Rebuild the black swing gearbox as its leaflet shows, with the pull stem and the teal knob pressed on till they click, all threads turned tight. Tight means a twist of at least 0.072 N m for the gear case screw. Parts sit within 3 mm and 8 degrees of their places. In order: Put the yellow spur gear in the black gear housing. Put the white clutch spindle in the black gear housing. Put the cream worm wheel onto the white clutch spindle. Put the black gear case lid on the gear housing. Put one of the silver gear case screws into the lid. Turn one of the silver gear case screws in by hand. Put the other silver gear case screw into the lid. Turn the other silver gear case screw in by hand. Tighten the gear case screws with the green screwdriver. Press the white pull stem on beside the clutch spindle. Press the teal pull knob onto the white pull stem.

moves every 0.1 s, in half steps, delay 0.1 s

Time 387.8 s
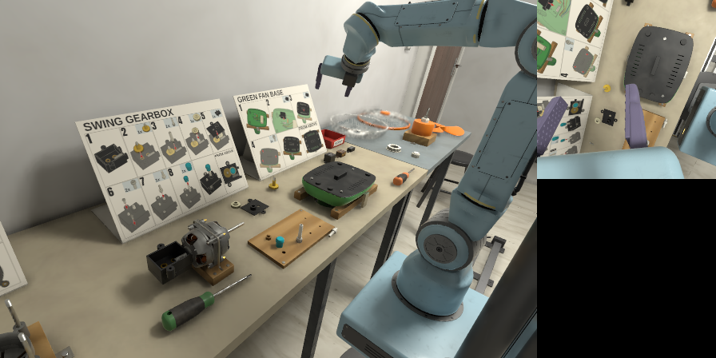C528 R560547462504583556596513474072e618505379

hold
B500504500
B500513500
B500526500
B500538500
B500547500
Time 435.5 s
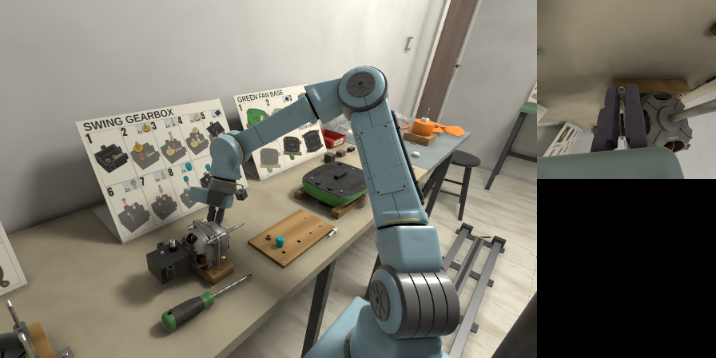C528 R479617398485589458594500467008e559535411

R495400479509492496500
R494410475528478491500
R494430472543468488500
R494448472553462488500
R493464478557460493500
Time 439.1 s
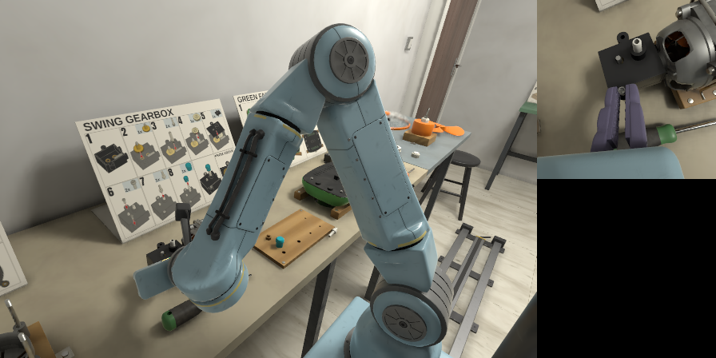C528 R465609358452558566580498559008e527519363

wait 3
R500500500500500500510
R500500500500500500506
hold
hold
R500496500
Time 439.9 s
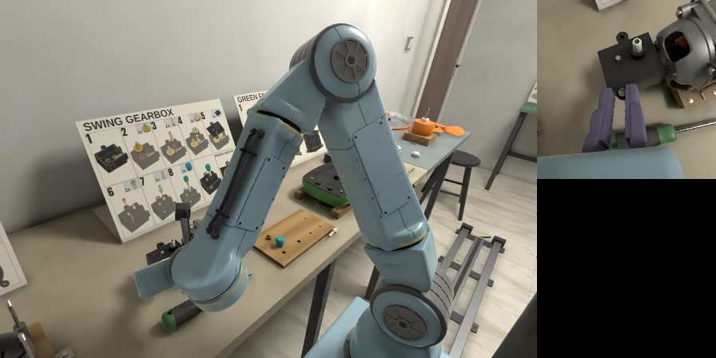C528 R465610358452558566580498559014e527519363

R505486496
R507478492498496497500
R506476491487484490500
R501478492477472482500
R501482492473466477500
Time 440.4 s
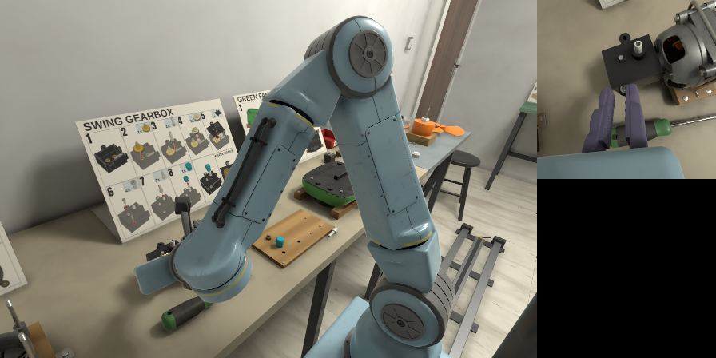C528 R467605356451564559575498566014e539514363

R498490494474462472500e562488526
R494494499476462471500e540502547
R492498503476462471500e518520579
R492504503479462468500e495542608
R495508506481462467500e482554610
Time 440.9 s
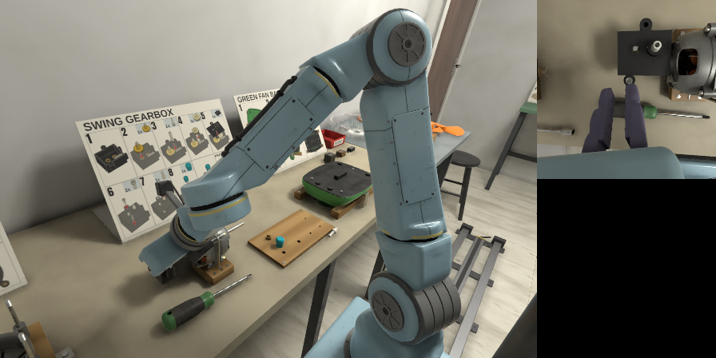C528 R466603355457587525547498588014e547516380

R495510506485464466500e474552586
R496512505488466467500
R496512505490468470500
R499510506494470472500
R501510504495474474500
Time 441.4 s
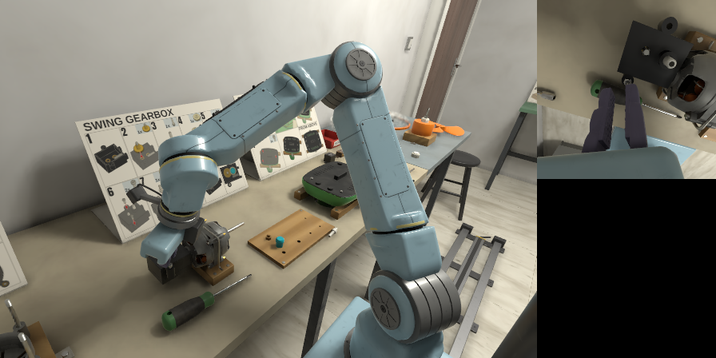C528 R465606357482598503515500599014e539529396

R501510504498478477500
R499510506500482480500
R496512505501486484500
R498510504498492491500
hold
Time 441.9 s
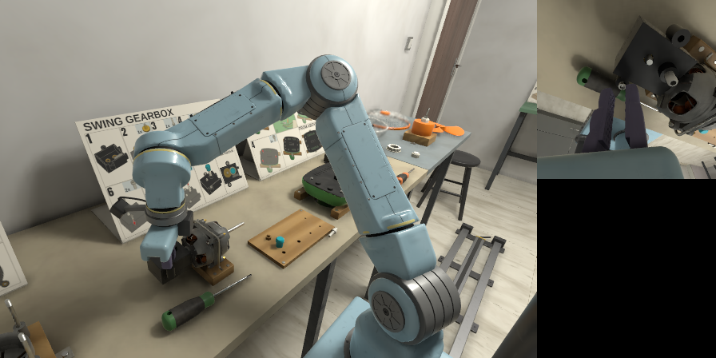C528 R465609358500600500497500600014e532533397

R501500502500500500500
hold
hold
R499506498
R499514498503500500500
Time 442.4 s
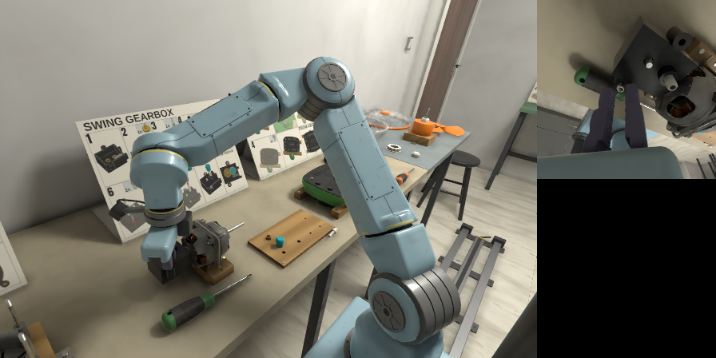C528 R465609358501600500497500600014e532533397

R500512500
R502504499
hold
hold
R499500498498500501486
R500500497
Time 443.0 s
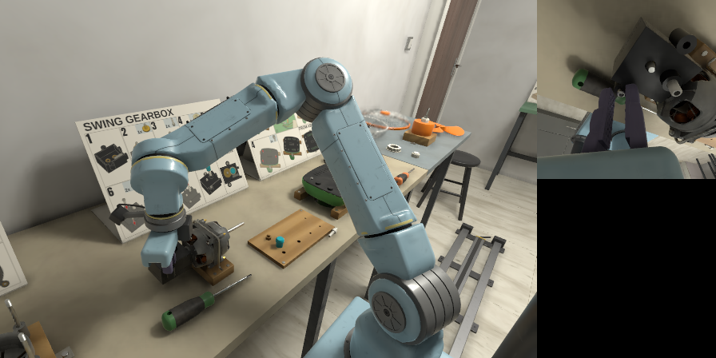C528 R465611358500600501497499600014e531534397

hold
R502500499499506498500
R503500500499542498500
R504500499500582500500
R504500499502600499500e509466458
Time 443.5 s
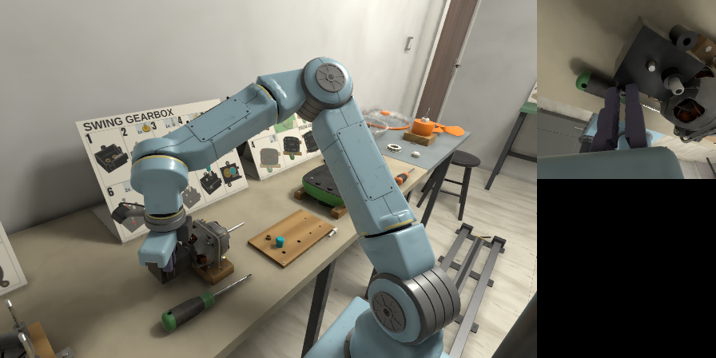C528 R465611358500600500510500600008e531533397

R504500499502602499500
R503500498502608499500
R503500498500606500500
R502500496500606500500
R502500496502604499500
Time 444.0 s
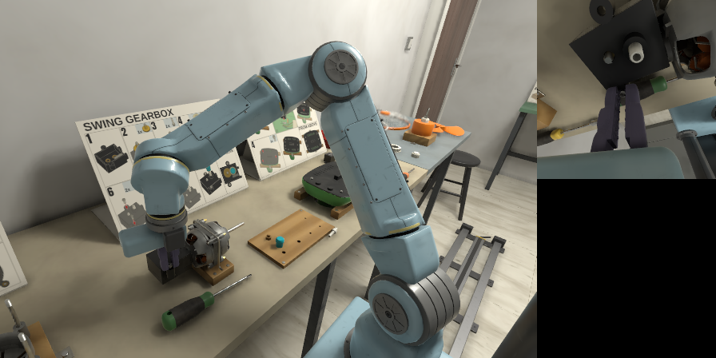C528 R466611357500600500589500546007e533525386

R500500497502604499500
R499500496502606499500
R498500497502608499500
R498500497500610500500e499486468
R496500498500608500500
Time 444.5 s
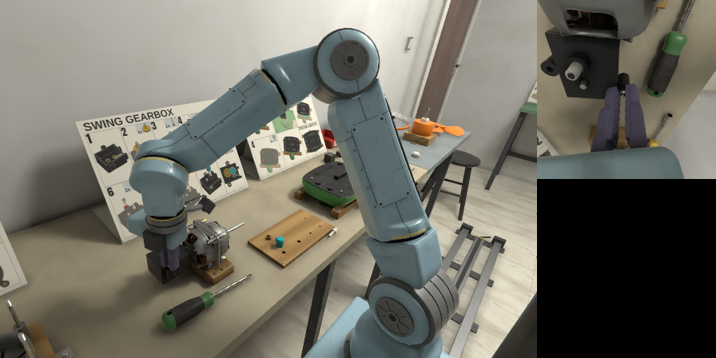C528 R466611356501600500586499448007e534520375

R496500498502608499500
R494500499502608499500
R496500501500610500500
R494500502500612500500
R494500502502612499500e496496478
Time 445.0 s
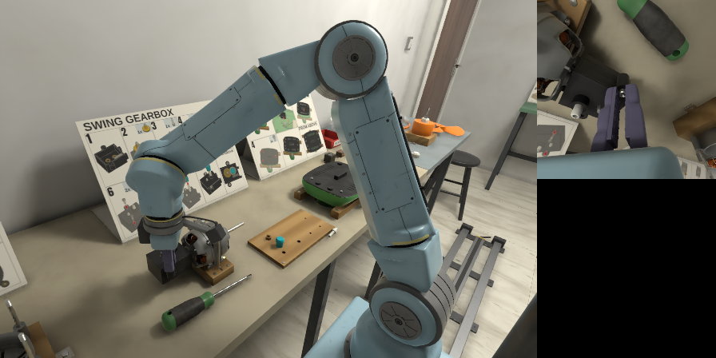C528 R465611356500600499488499401007e533517365

R495500504502610499500
R495500504500604500500
R496500505500606500500
R496500505502604499500
R499500506502604499500
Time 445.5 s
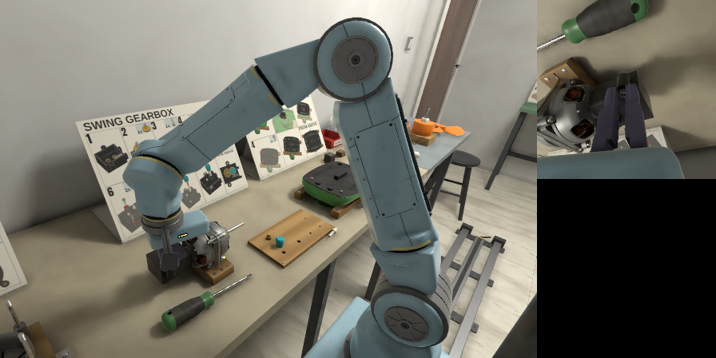C528 R464611356500600499408500460007e532516358

R499500506500606500500
R500500507500606500500
R502500506500604500500e500498487
R502500506500604500500
R504500505502604499500
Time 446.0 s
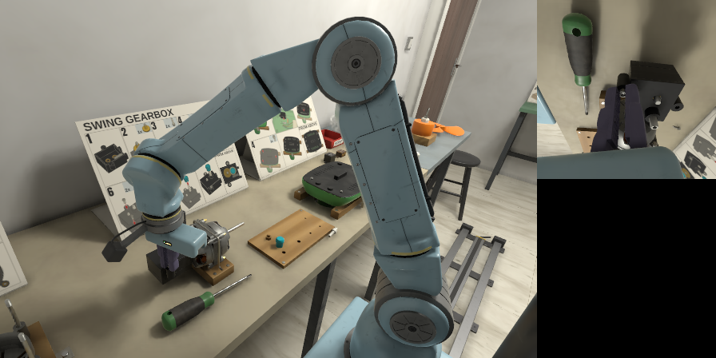C528 R464611357500600499413500549007e531515354

R504498505502606499500
R504498505500606500500
R505498504501602502500
R504498502502568499500
R501498502500526500500
